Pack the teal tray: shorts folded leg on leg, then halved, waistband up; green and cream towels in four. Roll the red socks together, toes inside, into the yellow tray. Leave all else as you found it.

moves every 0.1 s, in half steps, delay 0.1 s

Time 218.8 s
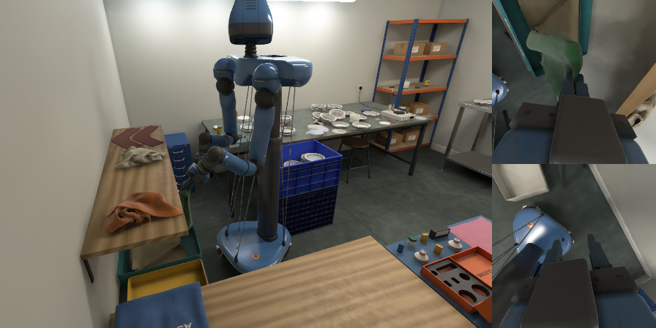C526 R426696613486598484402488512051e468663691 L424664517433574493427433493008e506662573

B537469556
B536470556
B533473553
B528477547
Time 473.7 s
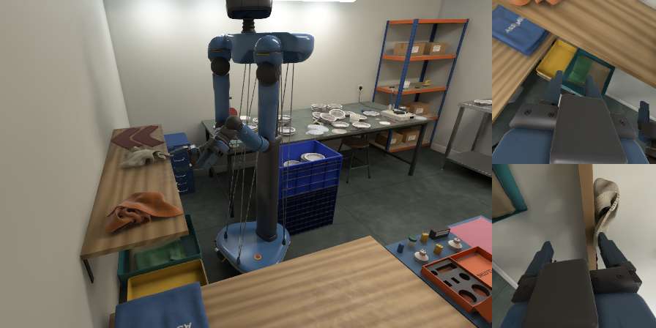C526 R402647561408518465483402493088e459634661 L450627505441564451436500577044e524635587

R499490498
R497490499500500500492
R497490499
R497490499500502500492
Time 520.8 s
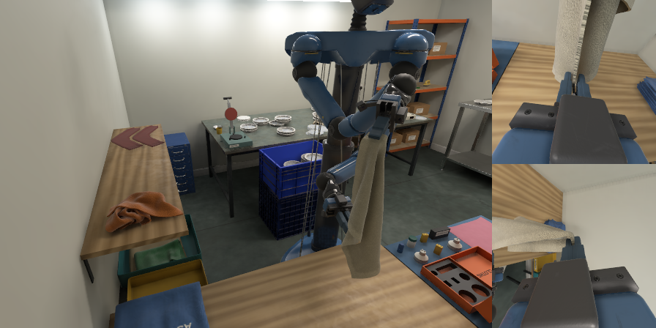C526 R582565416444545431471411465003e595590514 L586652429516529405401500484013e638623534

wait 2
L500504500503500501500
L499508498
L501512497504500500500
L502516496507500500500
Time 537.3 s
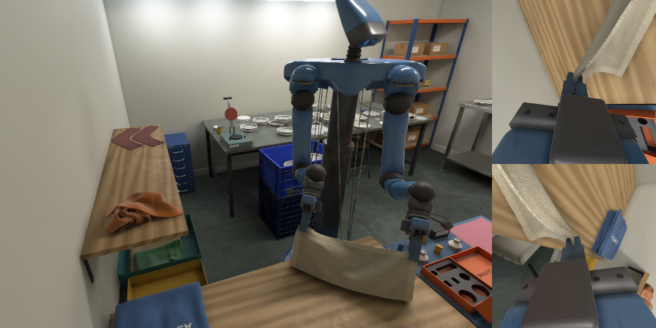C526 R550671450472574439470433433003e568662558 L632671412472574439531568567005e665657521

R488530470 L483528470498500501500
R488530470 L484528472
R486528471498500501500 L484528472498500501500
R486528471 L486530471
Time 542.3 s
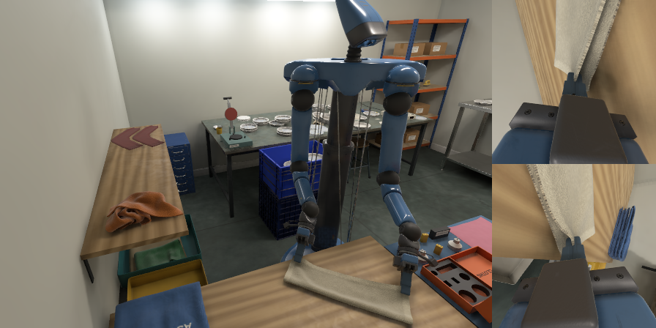C526 R548714456466559426475419447003e569667578 L638714416467559426524581554003e670664537

hold
hold
R500498500498500501500
hold
R500500500
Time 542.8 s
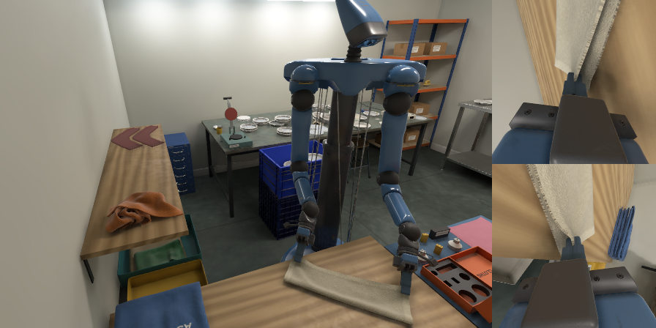C526 R548714456466558426475419447003e569667578 L638714416467558426524581553003e669664537

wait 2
L501500502
R501498502 L500500504501500502500
L503498508
R500498504500498500500 L504498509
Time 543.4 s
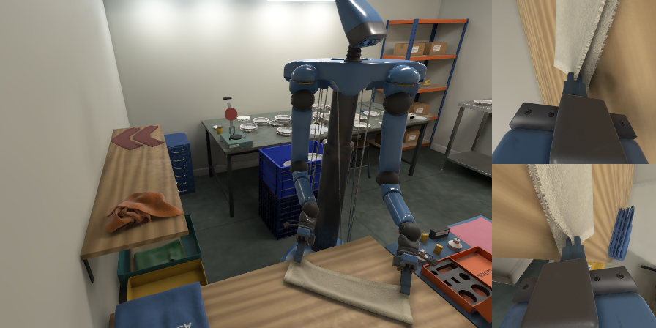C526 R549714456466558426476419447003e569667578 L638714417466559426524581553003e670664538

hold
R499500503500500500500 L503500505
hold
R501500502
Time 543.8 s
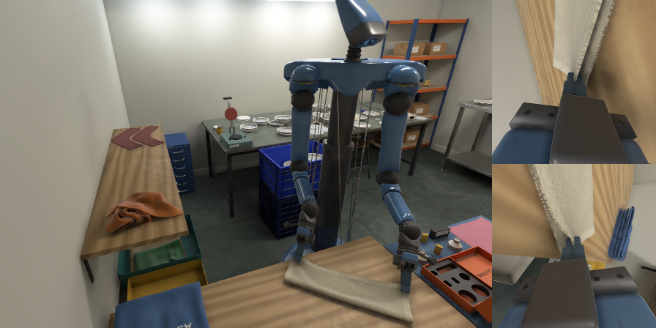C526 R548714456467559426476419447003e569667579 L639714418466559426524581553003e670665539

hold
hold
R500498500500500500510 L500498500502500499510
hold
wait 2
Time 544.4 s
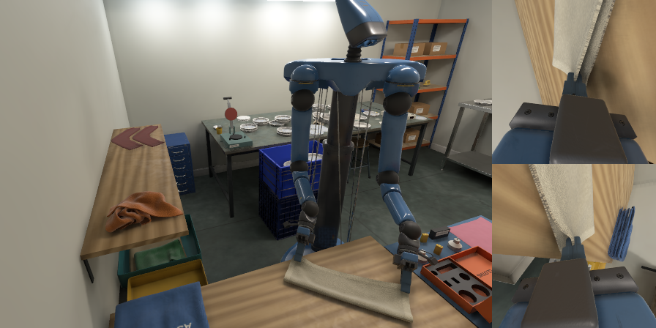C526 R549714456467559426476419446003e569667579 L639714418467559427524580554005e670664539

hold
hold
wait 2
R503496508 L503494508
R507490515 L507488515
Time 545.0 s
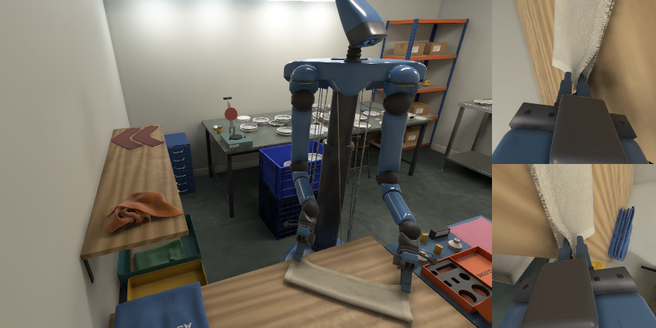C526 R549714456467559426476419446013e569667579 L639714418467559427524581554013e670665539

R511482524498500497500 L511480524503498501500
R512476530497502492500 L511474531507496503500
R509474532496502491500 L507470529509494503500
R505474530493504485504 L503472524514492503503
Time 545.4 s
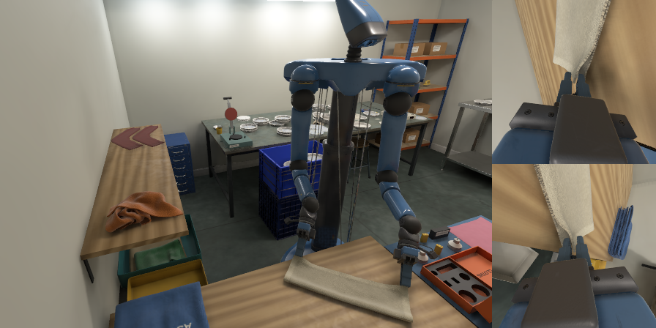C526 R551711461468559426473419447013e569667584 L641710423467561428523579556013e671666545

R497478525490506478500 L500474512516488506500
R490482521490510473508 L499478503516484511506
R483482518489512469500 L498480497518482513500
R482480516489512469511 L496480493516482511500
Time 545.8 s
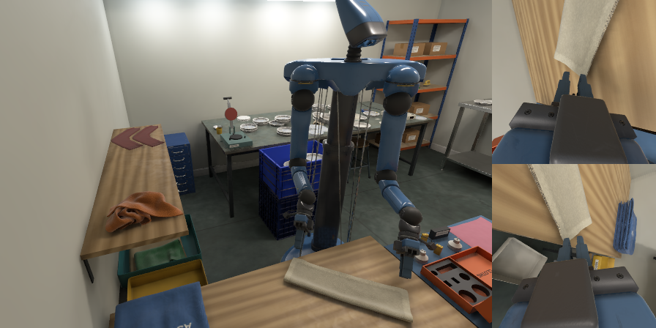C526 R550706467474559424458422454013e569667592 L641704426470567432513574567019e671666546

R478480514489512469500 L495482492516480511500
R475482513489510469504 L493484493516480511505
R474482512489510469500 L492482491516482511500
R474484512489512469504 L492484491516482511500
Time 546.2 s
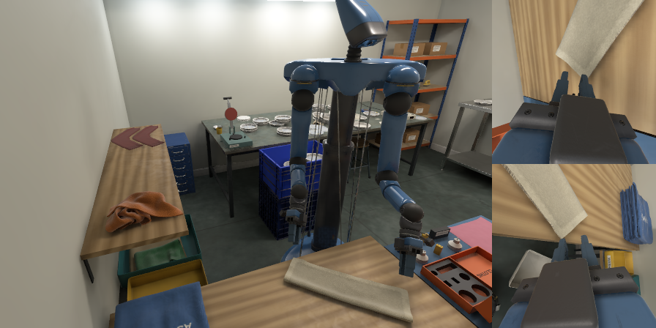C526 R545701470482558421436432464028e570667596 L640700425474573437496565576024e669665540

R474486512489512469500 L492486488516480511500
R474486512489512469504 L492488488516480511505
R474488512489512469500 L491490489516482511500
R477490512489512469504 L491492489516482511503
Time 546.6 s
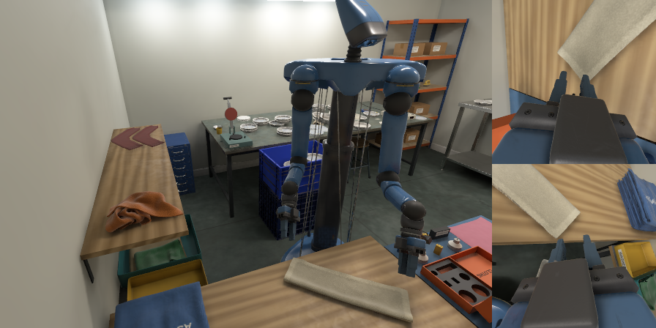C526 R540698473488556418418447476036e572667597 L639697422476578442479554582029e668663534

R481492512488512470500 L492494491516480511500
R484494512489512469503 L492496491516480511500
R488498515493510467500 L492498491515482509500
R491500515497508466503 L495500492513480506503
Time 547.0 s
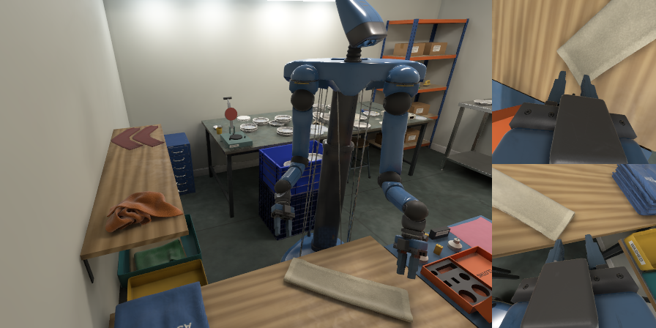C526 R535696476494551414406468487043e573667598 L637696420478583449462541583032e666660527

R491500515500506467500 L495500492512480504500
R491500515500506467503 L495502492512480504500
R491500515500508467500 L495500492512480504500
R493500514500508467503 L495502492512480504503
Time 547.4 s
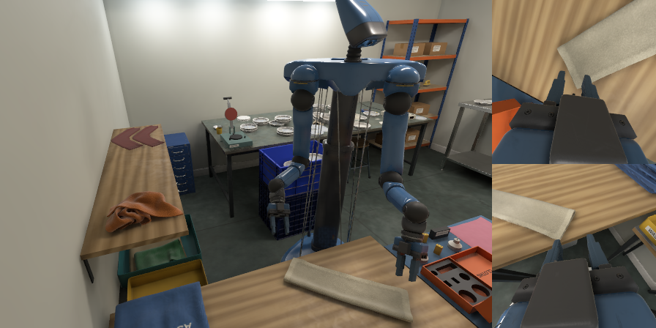C526 R533696479503551414400493493049e574667597 L635696418481587454448531580035e664658522

R493500514501508464500 L495502492512480504500
R493498514501506464504 L495502492511480502500
R493498514500506467500 L495502492511478502500
R493500514500508467503 L495502492512480504503
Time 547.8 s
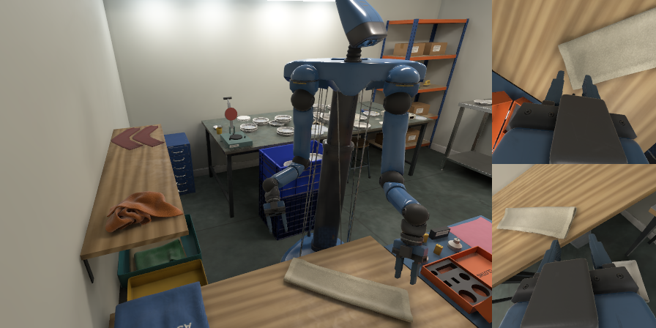C526 R531696482511549414402520499056e574667596 L634697416486590460435522573038e662655517

R494500513500508467500 L495504492512480504500
R494498513500506467503 L495504492512480504500
R494498513499506465500 L495504492512480504500
R495500515501508464503 L495504492512480504503
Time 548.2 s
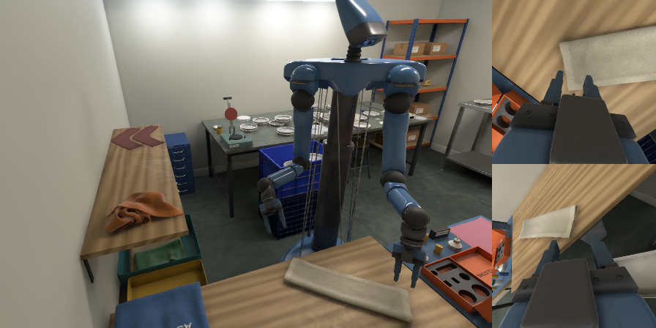C526 R530696485519546413411545504062e574667594 L633698414489593466424513563041e660651511

R495500515502508466500 L493506493510480505500
R494500513500506467503 L493508493510478505500
R496500512500506467500 L495508492512478504500
R496500512500508467500 L495508492511480502500
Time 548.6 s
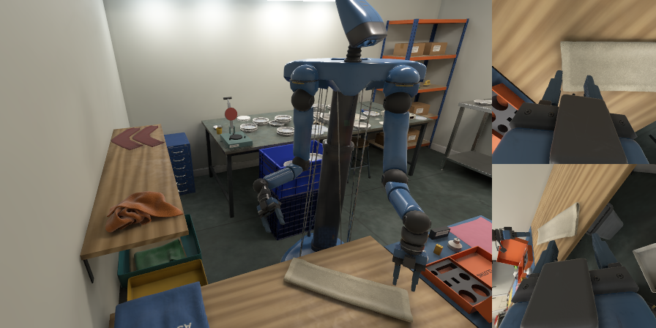C526 R529696489526540412426567509068e574667593 L632700412490596473414505551044e658646505

R497500509500506474500 L496508493508486502500
R499500506500504481500 L497506495507490503503
R500500504501502490500 L499500498504494502500
R501498502501500497503
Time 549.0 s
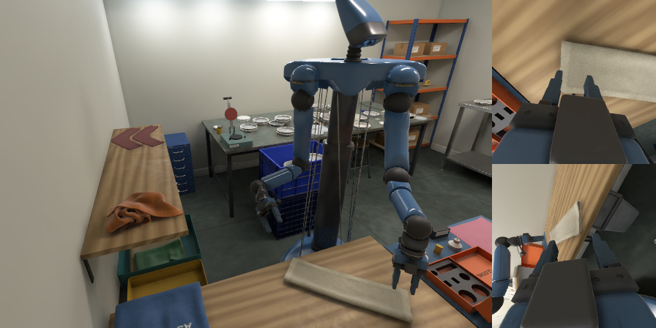C526 R528696490529535411442581512068e573667592 L630701411491597479408500540044e657642500

R500498500
L500500500
hold
R500500500500500500503
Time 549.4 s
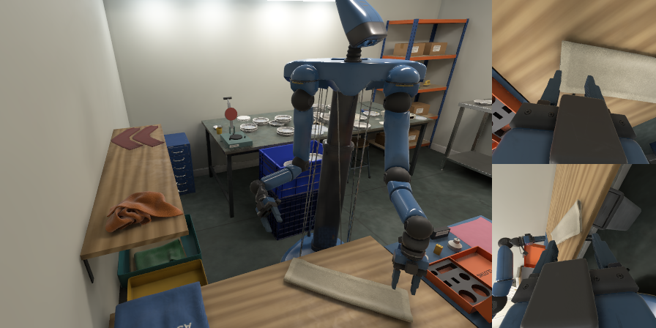C526 R528696491530534411443581512068e573667592 L631701411491597479408500539047e657641500

hold
hold
R501500502 L500500500
R501510502e501510502 L500510500e500510500
R500526500e500528500 L500526500e500528500
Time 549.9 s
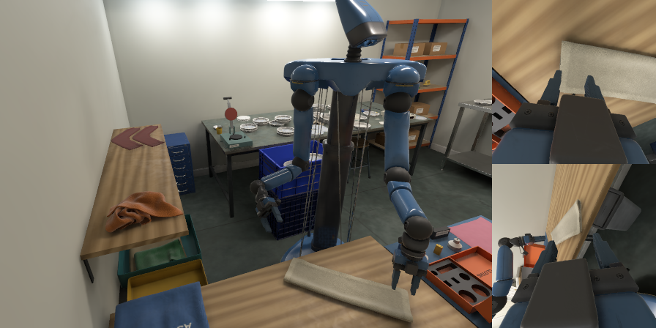C526 R528696491530534411443581512071e573667592 L630702411491597479408500540047e657641500

R500540500e500540500 L500540500e500540500
R500546500e500542500 L500546500e500542500
R500546500e500540500 L500546500e500540500
R500536500e500540500 L500536500e500540500
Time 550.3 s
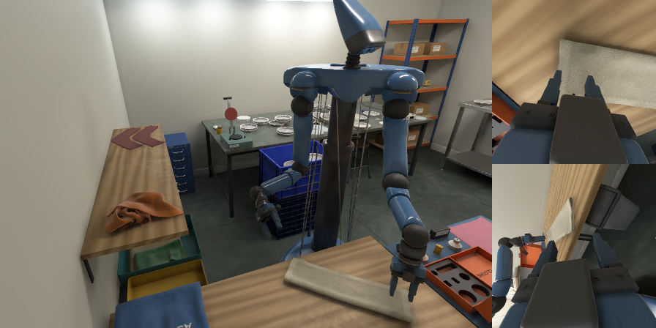C526 R528706491530535411443581513071e573675592 L630711411491597479408500540047e657649500

R500522500e500534500 L500520500e500532500
hold
hold
L501500502
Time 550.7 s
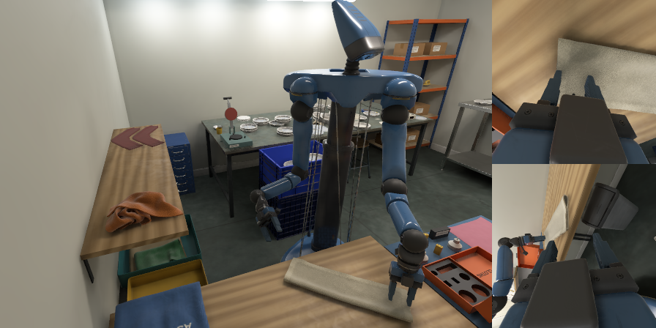C526 R528710491530534411443581512071e573681592 L630715410491597479408500540047e657655500

hold
hold
hold
L500502500
L499506498
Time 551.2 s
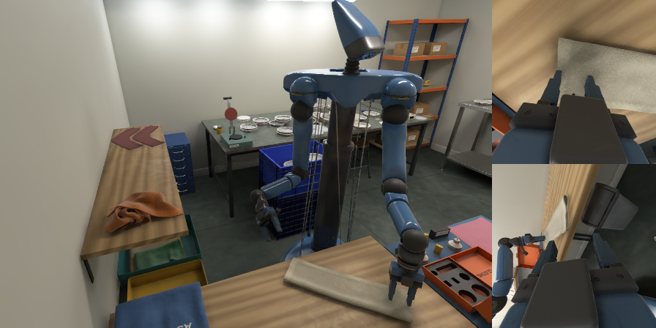C526 R528710491530535411443581513071e573681592 L631715411491597479408500540047e657655500

L499506498
hold
L500502500
L500502500
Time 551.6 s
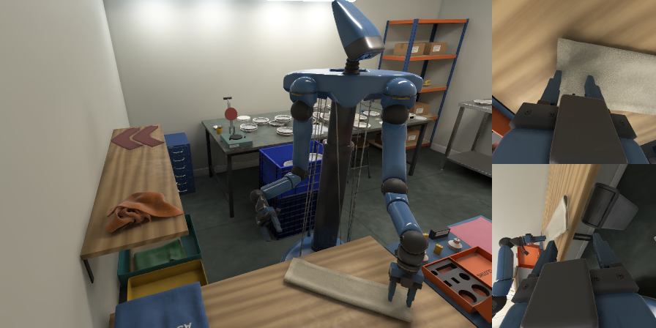C526 R528710491530535411443581513071e573681592 L630716410491597479408500540047e657655500

L500502500
L500502500500500500497
L500502500500500500496
L500502500500500500509
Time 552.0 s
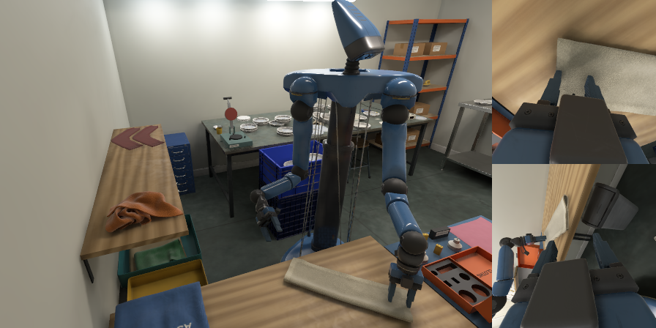C526 R528710491530534411443581512071e573681592 L630717410491597479408500540047e657655500

L499502498
L499502498500500500497
L498502501
L497504502500500500490
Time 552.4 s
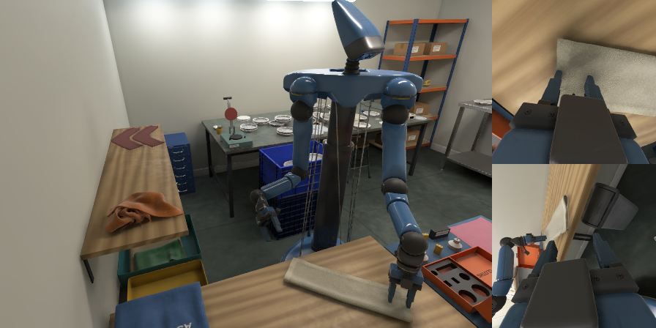C526 R528710491530534411443581512071e573681592 L630717410491597479408500540046e656654499

L497504502500500500490
L497502502500500500497
L497504502
L497504502500500500495
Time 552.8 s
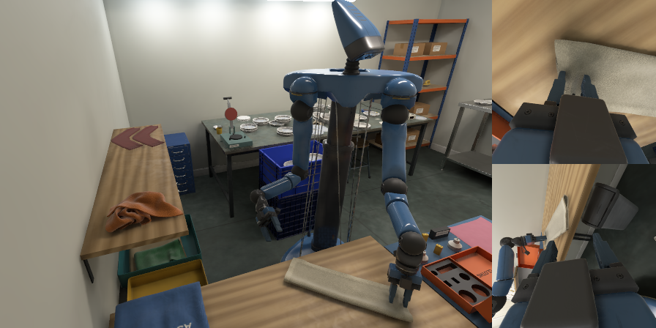C526 R528710491530534411443581512071e573681592 L629717410491597479408500540033e656655499

L496504500
L496506500500500500495
L494506502
L495506503500500500496
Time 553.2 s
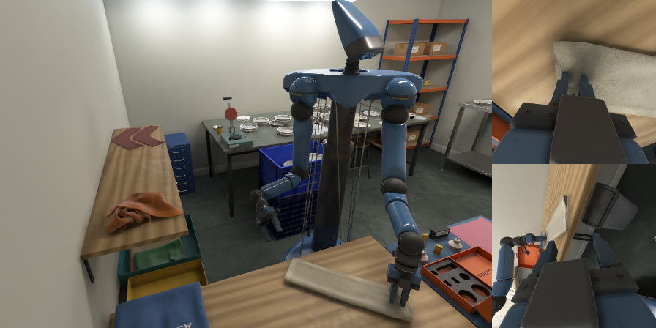C526 R528710491530534411443581512071e573681592 L629718410491597479408500540024e656654499

hold
L497506502502500499495
L495508503
L495508503501500502495
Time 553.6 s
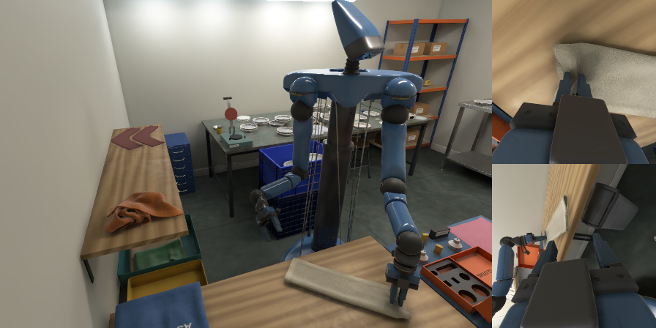C526 R528710491530534411443581512071e573681592 L628718411491597479408500540016e655654500

hold
L497508502500500500496
L495508503
L495510503500500500497
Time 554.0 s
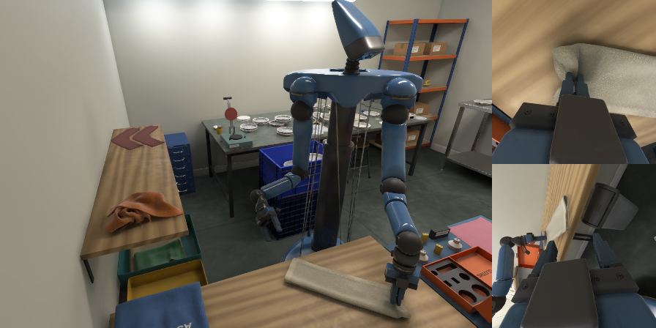C526 R528710491530534411443581512071e573681592 L627718411491597479408500540009e655654500

L495510503
L495508503
L495508503
hold
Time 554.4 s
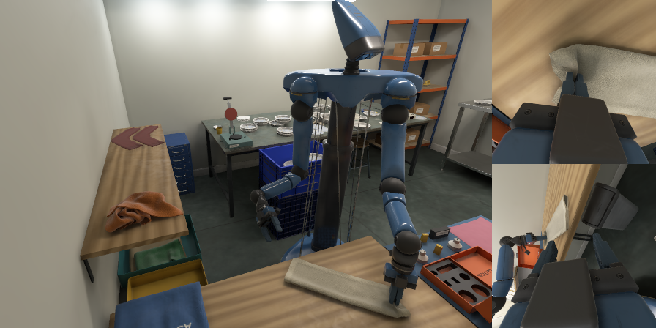C526 R528710491530534411443581512071e573681592 L626718411491597479408500539007e655655500

hold
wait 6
L498494501
L495484503
L491470504
